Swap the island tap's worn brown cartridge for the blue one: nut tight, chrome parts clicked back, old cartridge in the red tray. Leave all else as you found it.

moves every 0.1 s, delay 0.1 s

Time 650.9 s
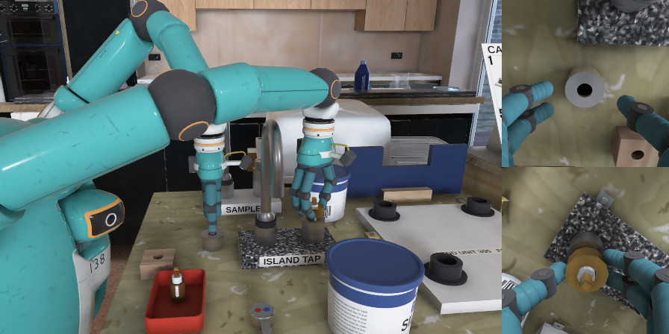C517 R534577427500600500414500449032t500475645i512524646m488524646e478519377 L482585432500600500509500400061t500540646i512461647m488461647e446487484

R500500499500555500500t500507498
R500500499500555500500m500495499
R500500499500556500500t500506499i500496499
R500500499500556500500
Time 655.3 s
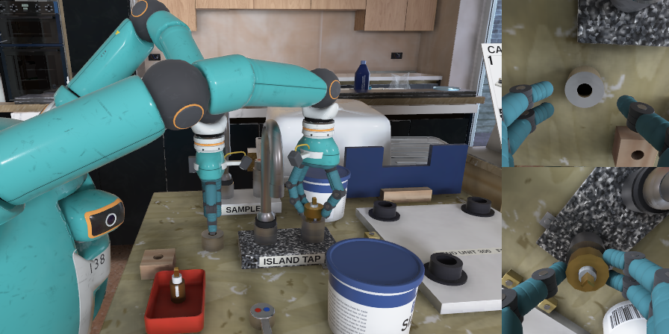C517 R534577426500600500429500570032t500475645i512525647m488525647e477516379 L482585432500600500509500400061t500540646i512461647m488461647e446487484

R500500500500517500500t500498500i500502500m500502500
R500501500500506500500t500496500i500503500m500503500
Rt500496500
Ri500502500
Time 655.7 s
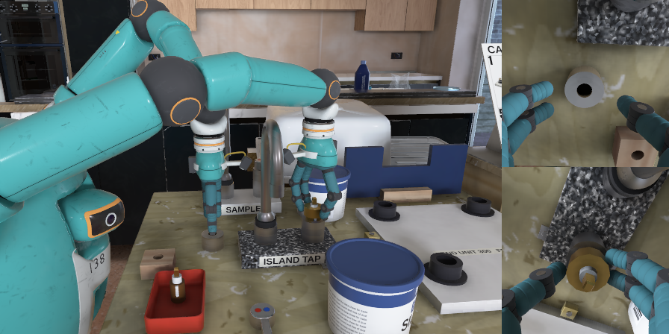C517 R534577426500600500446500584039t500471646i512528647m488528647e475515380 L482585432500600500509500400061t500540646i512461647m488461647e446487484

R500499500500497500500
R500499500500488500500t500499500
R500500500500476500500m500501500
R500501501500462500500
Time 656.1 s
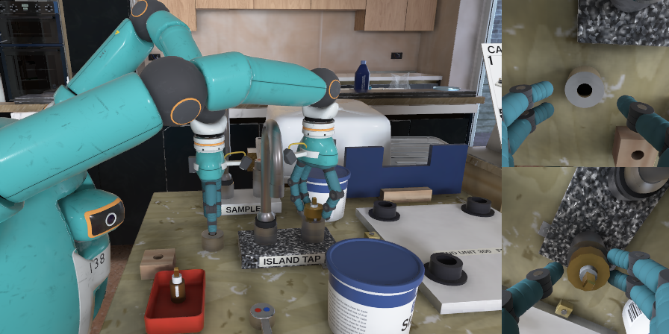C517 R534577426501600500432500573042t500470646i512529647m488529647e476515379 L482585432500600500509500400061t500540646i512461647m488461647e446487484

R500501501500451500500
R500500500500446500500
R500499500500445500500
R500500501500444500500
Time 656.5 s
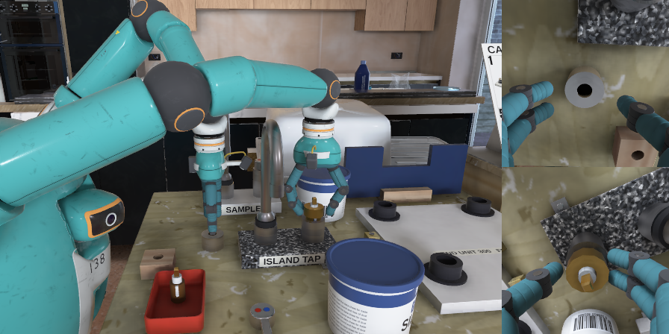C517 R534577426501600500400501504042t500470646i512529647m488529647e477517377 L482585432500600500509500400061t500540646i512461647m488461647e446487484

R500501501500444500500
R500500501500445500500
R500500501500445500500
R500500500500445500500e501502500
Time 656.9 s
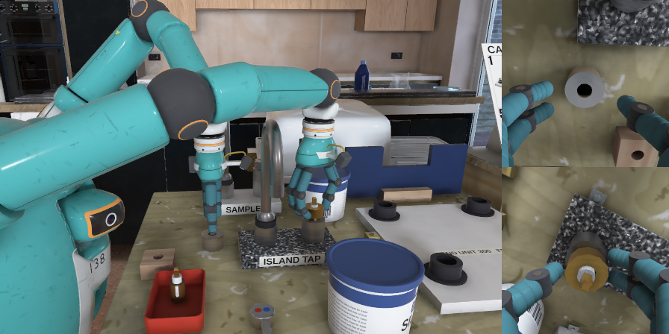C517 R534577427500600501430501428042t500470646i512529647m488529647e479520376 L482585432500600500509500400061t500540646i512461647m488461647e446487484

R500500500500445500500
R499499501500445500500
R499500500500446500500t500504500i500495500m500495500
R500500499500456500500t500505499i500496499m500496499
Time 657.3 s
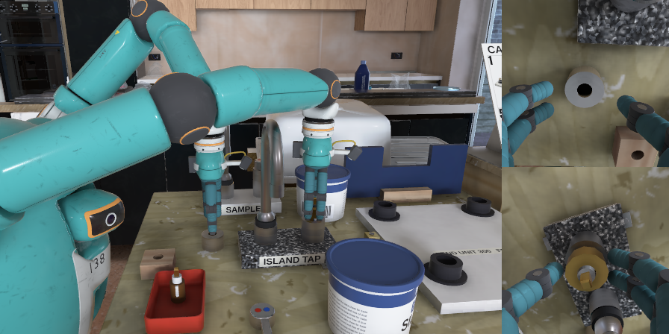C517 R534577427500600500505500400041t500470646i512528647m488529647e479521376 L482585432500600500509500400061t500540646i512461647m488461647e446487484

R500501499500471500500t500516496i500488497m500488497
R500500500500495500500t500503499i500497499m500497499
R500500500500518500500t500511497i500492498m500492498
R500500500500537500500t500514496i500490498m500490498
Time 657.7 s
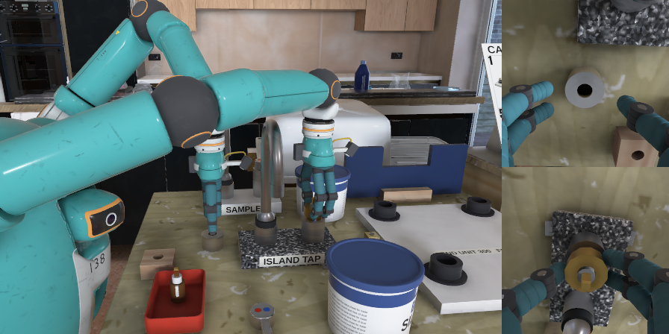C517 R534577427500600500517500401032t500475645i512524646m488524646e480521376 L482585432500600500509500400061t500540646i512461647m488461647e446487484

R501500500500550500500i500491498
R501499500500555500500t500513496i500491498
R501500499500555500500t500511497i500492498m500492498e497493503
R500500499500555500500t500509497i500494498m500493498
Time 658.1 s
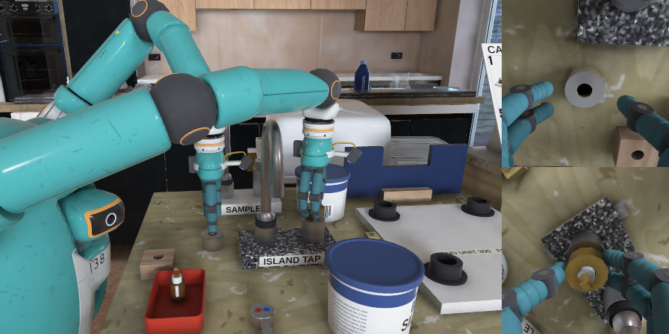C517 R534577427500600501442501418031t500476645i512523646m488524646e479520377 L482585432500600500509500400061t500540646i512461647m488461647e446487484

R500500499500555500500t500507498i500495499m500494499
R501500499500556500500t500506498m500495499
R501500499499556500500i500496499
R500500499499555500500t500506499
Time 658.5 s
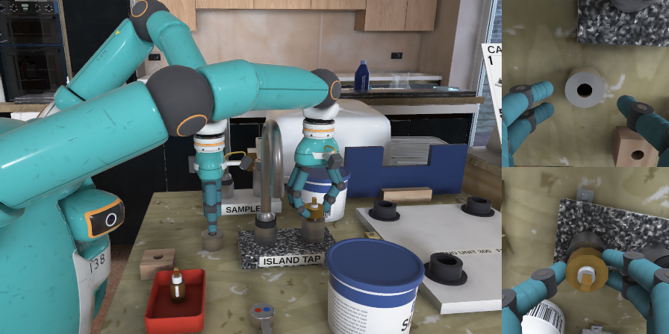C517 R534577427500600500401500488031t500475645i512524646m488524646e478518378 L482585432500600500509500400061t500540646i512461647m488461647e446487484

R500500499500555499500t500505499
R500500499500556499500m500495499
R500500499500554500500t500504499i500497499m500496499
R501500499500544500500t500501500i500499500m500499500
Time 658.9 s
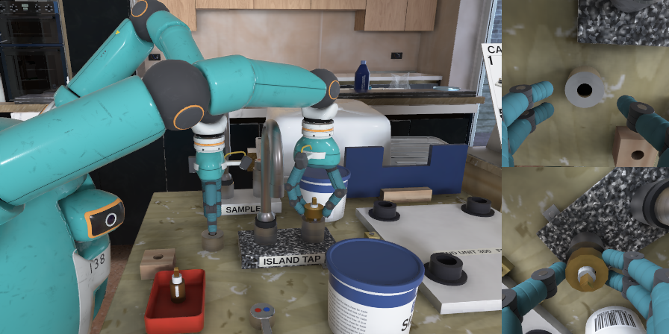C517 R534577426501600500424501564032t500475645i512524646m488524646e476516379 L482585432500600500509500400061t500540646i512461647m488461647e446487484

R501500499500531500500t500499500i500501500m500501500
R500500499500517500500t500498500i500502500m500502500
Rt500496500i500503500m500503500
Ri500503500
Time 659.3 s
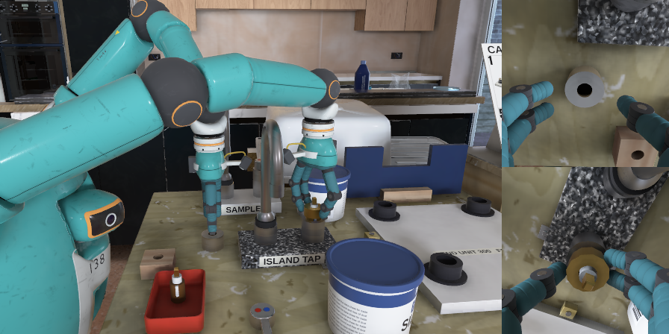C517 R534577426501600500446501584036t500473645i512526646m488527647e476516379 L482585432500600500509500400061t500540646i512461647m488461647e446487484

Rm500502500
R500500501500498500500e498499504
R500500501500488500500t500499500i500501500
R500500501500476500500t500499500
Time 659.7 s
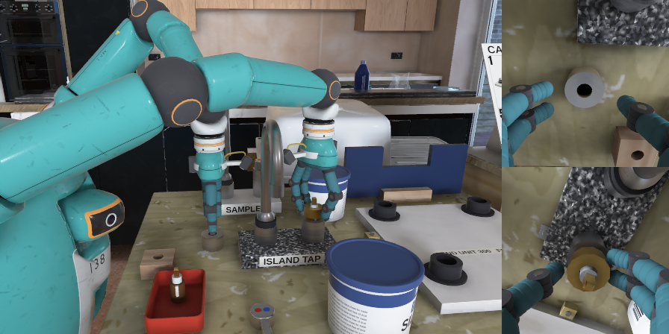C517 R534577426501600500440501580041t500471645i512529647m488529647e476515380 L482585432500600500509500400061t500540646i512461647m488461647e446487484

R500501500500462500500
R500500500500451500500
R500500500500446500500
R500500501500445500500
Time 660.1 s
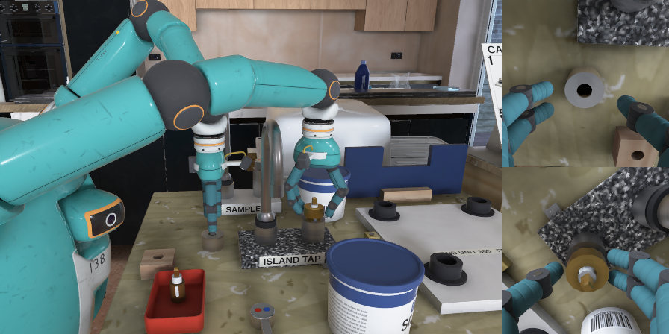C517 R534577426501600500406501534042t500470645i512529647m488529647e477516378 L482585432500600500509500400061t500540646i512461647m488461647e446487484

R500500501500444500500
R500500501500444500500
R500500500500445500500
R500500500500445500500
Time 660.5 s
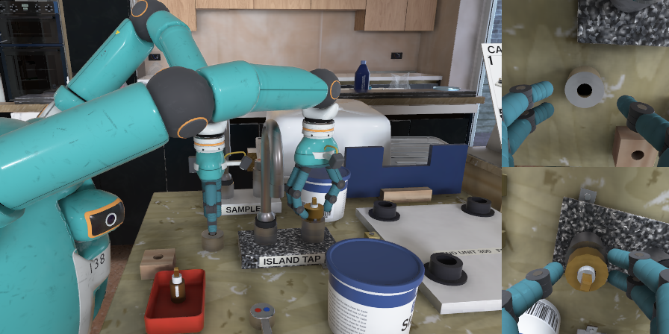C517 R534577427500600501417501444042t500470645i512529647m488529647e478519376 L482585432500600500509500400061t500540646i512461647m488461647e446487484

R500500500500445500500e501502500
R500500500500445500500
R499500501500445500500
R499500500500447500500t500504500i500496500m500495500
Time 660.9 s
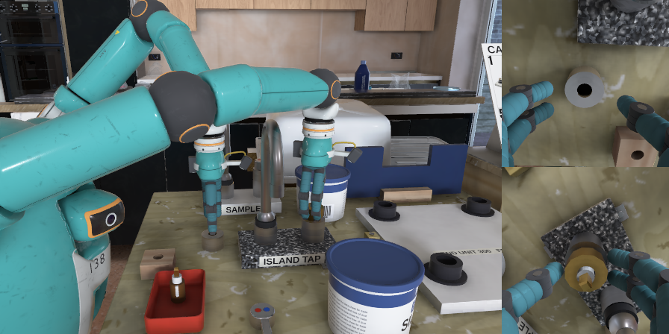C517 R534577427500600500485500401042t500470645i512529647m488529647e479520376 L482585432500600500509500400061t500540646i512461647m488461647e446487484

R500500500500456500500t500505500i500495500
R500500500500470500500t500504499i500497499m500497499
R500500500500494500500t500512496i500491497m500491497
R500500500500518500500t500515495i500489497m500489497
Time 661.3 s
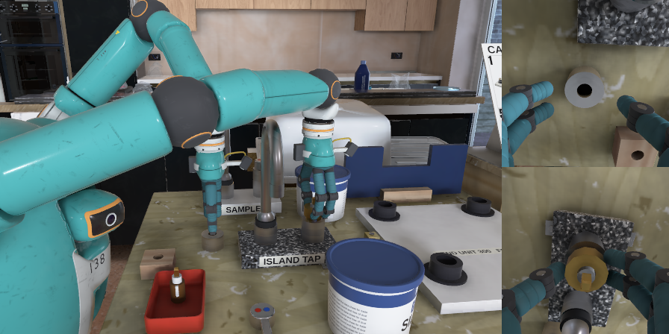C517 R534577427500600500527500404033t500474645i512524646m488525646e480522375 L482585432500600500509500400061t500540646i512461647m488461647e446487484

R500500500500538500500t500515495m500489497
R500499499500550500500m500489497
R500499499500554500500t500515496i500490498m500488497
R501499500500555500500t500514496m500489497e496494504
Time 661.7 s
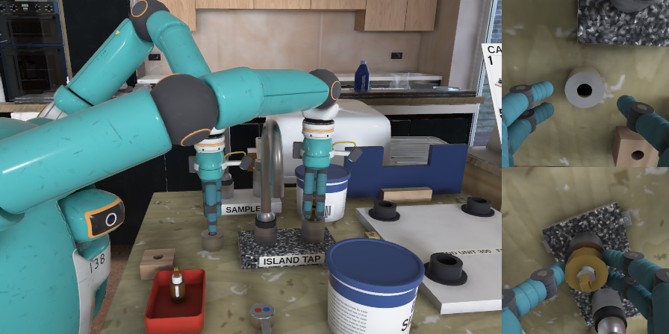C517 R534577427500600501461500408031t500475645i512523646m488524646e479520376 L482585432500600500509500400061t500540646i512461647m488461647e446487484

R500499500500556500500i500491498
R500500499500556500500t500512497i500492498m500490498
R500500499500555500500t500510497i500493498m500491498
R501500499499555500500t500509497i500494498m500492498
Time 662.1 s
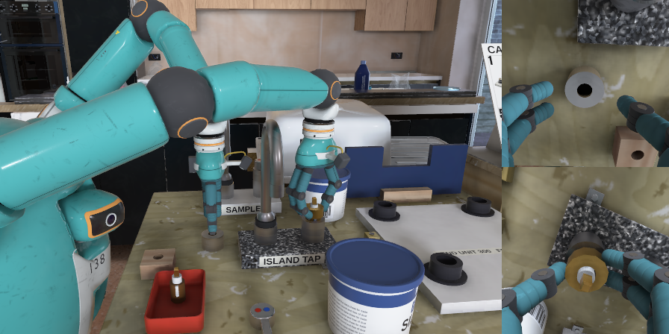C517 R534577427500600501406501467031t500475645i512523646m488524646e478518377 L482585432500600500509500400061t500540646i512461647m488461647e446487484

R500500499499555500500t500508498i500495499m500493499
R500500499500556500500t500507498i500495499
R500500499500556500500m500494498
R500500499500553500500t500505499i500496499m500495499e495495506
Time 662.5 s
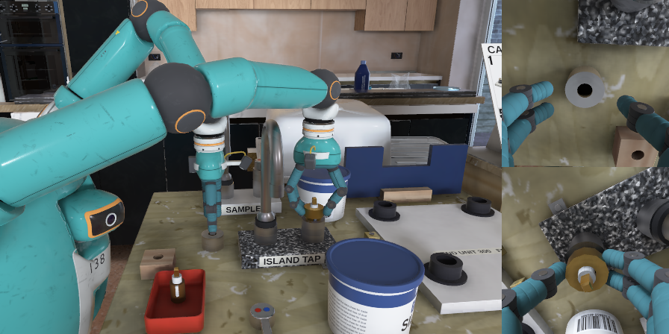C517 R534577426500600500412500548032t500475645i512524646m488525647e477517378 L482585432500600500509500400061t500540646i512461647m488461647e446487484

R500500499500544499500t500502500i500499500m500498500
R500500499500532499500t500499500i500501500m500501500
R501500500500517500500t500498500i500502500m500502500
R501500500t500496500i500503500m500503500
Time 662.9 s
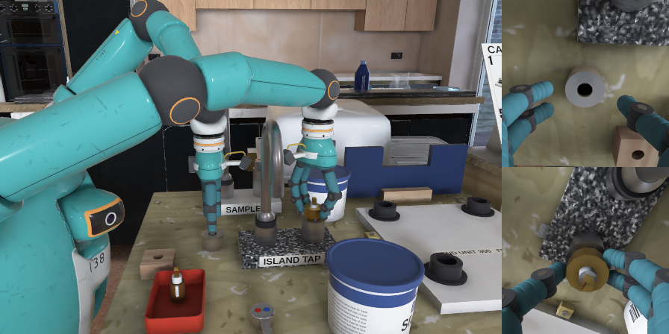C517 R534577426501600500445500584035t500474645i512526647m488527647e475515380 L482585432500600500509500400061t500540646i512461647m488461647e446487484

Ri500503500
hold
R499500500500498500500
R500500500500489500500t500499500
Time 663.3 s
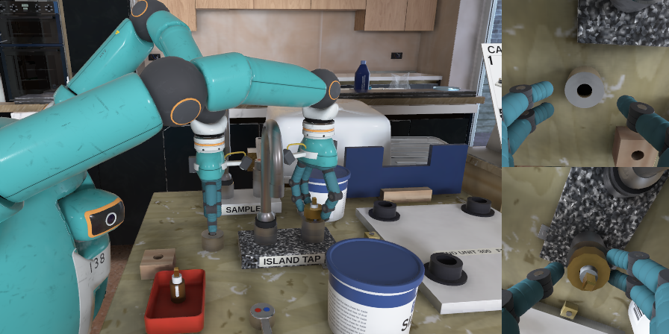C517 R534577426501600500445500583041t500471645i512529647m488529647e476515380 L482585432500600500509500400061t500540646i512461647m488461647e446487484

R500500501500476500500i500501500
R500500501500462501500
R500500500500451500500
R501500500500446500500
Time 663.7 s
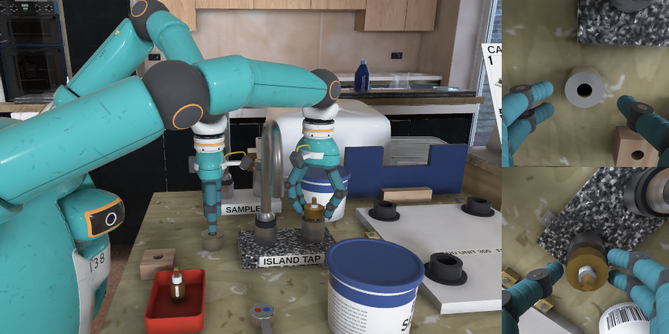C517 R534577426500600500410500544042t500470645i512529647m488529647e477517378 L482585432500600500509500400061t500540646i512461647m488461647e446487484

R501500501500444500500
R500501501500444500500
R500500500500445500500
R500500500500445500500
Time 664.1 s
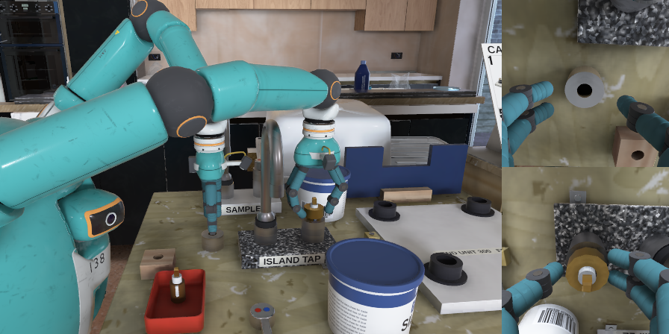C517 R534577427500600500407500463042t500470645i512529647m488529647e478519377 L482585432500600500509500400061t500540646i512461647m488461647e446487484

R499500501500445500500
R499499501500445500500
R500500500500445500500e501501498
R500501500500445500500
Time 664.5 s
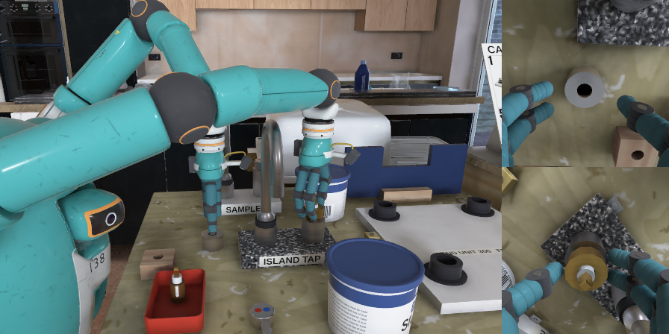C517 R534577427500600500465500406042t500470645i512529647m488529647e479520376 L482585432500600500509500400061t500540646i512461647m488461647e446487484

R499500500500446500500t500504500i500496500m500495500
R499499500501456500500t500505500i500495500
R500500500500471500500t500501500i500499500m500499500
R500500500500495500500t500506498i500495499m500495498
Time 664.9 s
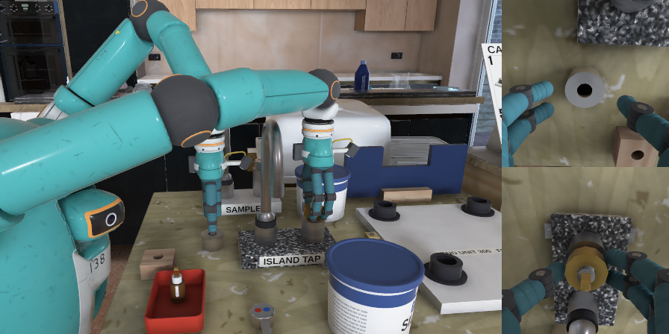C517 R534577427500600501528500404036t500473646i512526647m488525647e480521375 L482585432500600500509500400061t500540646i512461647m488461647e446487484

R500500500500518500500t500511497i500492498m500491498
R501500500500537500500t500513496i500491497m500490497
R501500500500549500500i500492498
R501500500500555500500t500512497i500492498m500490498
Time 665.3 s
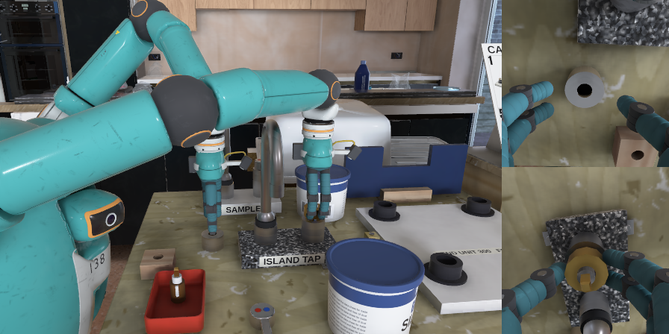C517 R534577427500600500491500400032t500475645i512524646m488524646e480521375 L482585432500600500509500400061t500540646i512461647m488461647e446487484

R501500499500556500500m500491498e497494504
R501500499500555500500t500511497
R500500499500555500500t500510497i500493498
R500500499500556500500t500509498i500494499m500492498
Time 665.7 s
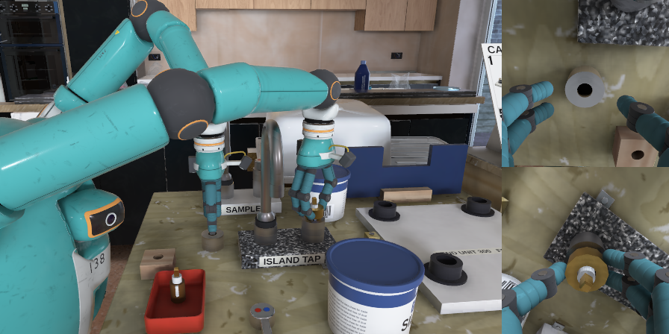C517 R534577427500600501414501448032t500475645i512524646m488524646e478519377 L482585432500600500509500400061t500540646i512461647m488461647e446487484

R501500499500556500500t500508498m500493498
R500500499499555500500t500507498i500495499m500494498
R500500499499555500500m500494499
R500500499500555500500t500506499i500495499
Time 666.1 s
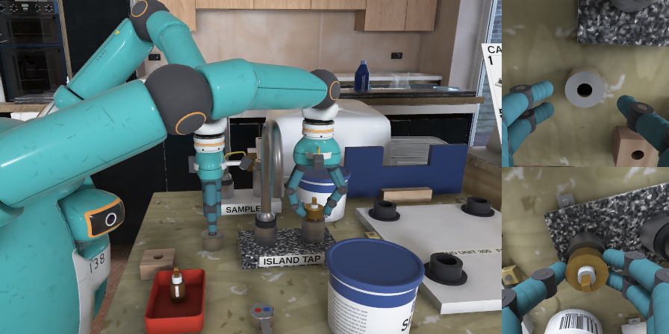C517 R534577427501600500402501519032t500475645i512525646m488524646e477518378 L482585432500600500509500400061t500540646i512461647m488461647e446487484

R500500499500554500500t500504499i500497499m500496499e496494505
R500500499500544500500t500501500i500499500m500498500
R500500499500531500500t500499500i500501500m500501500
R500500499500517500500t500498500i500502500m500502500
